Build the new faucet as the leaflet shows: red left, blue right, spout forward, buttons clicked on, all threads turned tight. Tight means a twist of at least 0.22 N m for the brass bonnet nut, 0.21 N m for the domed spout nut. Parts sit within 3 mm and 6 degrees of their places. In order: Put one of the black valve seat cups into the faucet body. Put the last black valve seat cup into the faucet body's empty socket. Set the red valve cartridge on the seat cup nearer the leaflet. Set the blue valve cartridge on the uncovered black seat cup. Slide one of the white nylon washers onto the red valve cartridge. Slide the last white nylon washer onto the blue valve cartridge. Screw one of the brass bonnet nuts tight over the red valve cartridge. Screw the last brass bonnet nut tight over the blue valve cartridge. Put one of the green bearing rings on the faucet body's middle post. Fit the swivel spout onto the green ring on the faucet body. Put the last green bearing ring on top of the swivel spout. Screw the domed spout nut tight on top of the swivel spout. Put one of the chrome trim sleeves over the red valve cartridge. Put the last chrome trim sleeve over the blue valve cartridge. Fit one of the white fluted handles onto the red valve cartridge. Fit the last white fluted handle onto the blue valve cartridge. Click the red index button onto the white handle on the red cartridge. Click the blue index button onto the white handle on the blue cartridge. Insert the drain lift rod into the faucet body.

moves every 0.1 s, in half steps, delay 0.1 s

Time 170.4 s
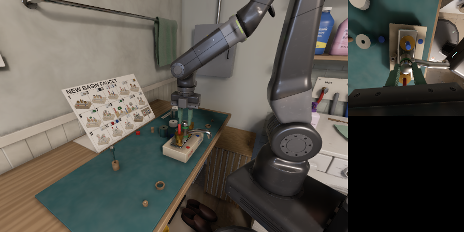C526 R509581396500600500584500445028e566460357

R502500500500608500500
R502500500500610500500
R502500500500610500500
R502500500500610500500
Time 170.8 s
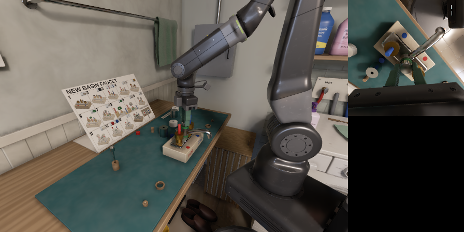C526 R509581396500600500517500401028e566460357

R502500500500610500500
R502500500500610500500
R502500500500610500500
R502500500500608500500
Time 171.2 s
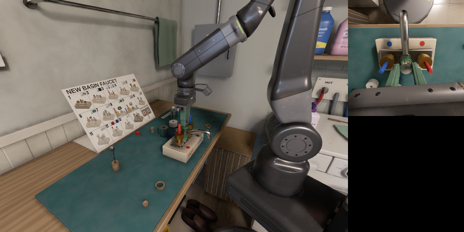C526 R509581396500600500438500421028e566460357

R502500500500608500500
R502500500500610500500
R502500500500610500500
R502500500500610500500
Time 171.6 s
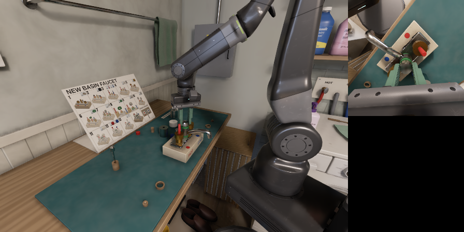C526 R509581396500600500400500492028e565460357

R502500500500610500500
R502500500500610500500
R502500500500610500500
R502500500500610500500
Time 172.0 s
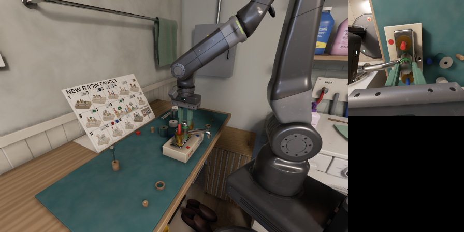C526 R509581396500600500427500568028e565460357

R502500500500608500500
R502500500500608500500
R502500500500602500500
R502500500500564500500
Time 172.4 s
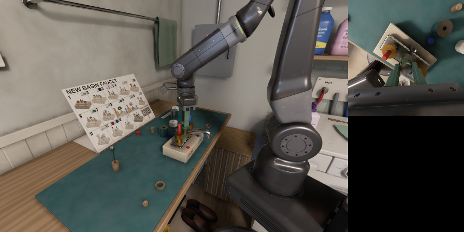C526 R509581396500600500499500600028e565460357

R502500500500522500500
R502500500500504500500
hold
R502500500500500500510
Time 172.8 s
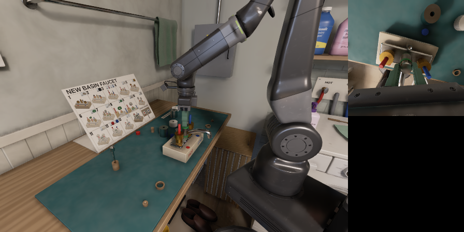C526 R509581396500600500519500598028e565460357

R502500500500498500500
R502500500500494500500
R502500500500486500500
R502500500500472500500
R502500500500438500500
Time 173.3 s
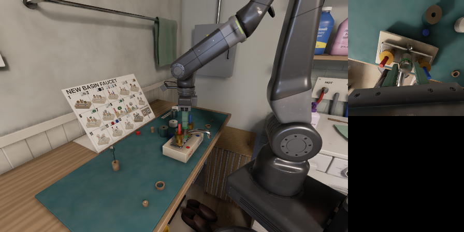C526 R509582396501600500511500599038e565460357

R500498500500408500500
R500498500500394502500
R502500500500390502500
R502500500500390500500
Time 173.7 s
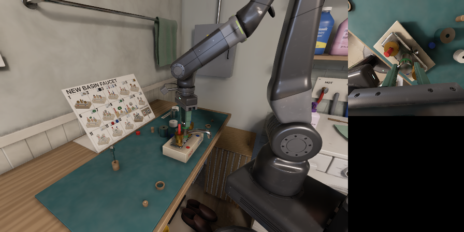C526 R509581396500600500445500583038e566460357

R500498500500392500500
R500500500500392500500
R502500500500390500500
R502500500500390500500
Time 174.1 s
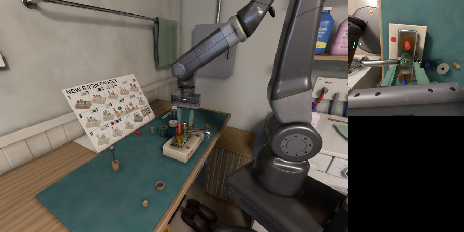C526 R509582396500600500401500516038e565460357

R502498500500390500500
R502498500500390500500
R500500498500390500500
R500500500500392500500
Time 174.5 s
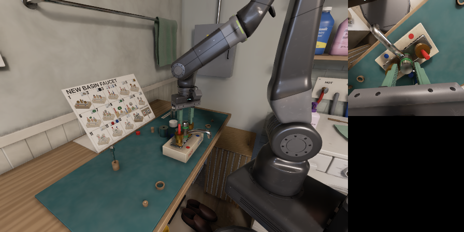C526 R509581396500600500422500438038e565460357

R502500500500392500500
R502498500500390500500
R502498500500390500500
R500500500502390500500
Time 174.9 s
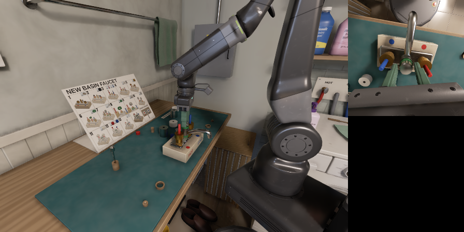C526 R509581396500600499493499400038e565460357

R500500500502390500500
R502500500500392500500
R502500500500392500500
R502500500500390500500
